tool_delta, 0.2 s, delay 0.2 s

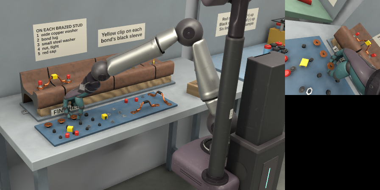R -243 713 1351, -1 100 0, -93 -1 37, 24, tips 15 28 125, 24 67 126, 6 67 125, -10 41 61, -21 40 55. Base. Camera 1539, 2 41 91, 100 -4 0

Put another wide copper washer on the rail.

R499499484500500500485t501504499i500498499m500499500r500500500l500500500 B500500500
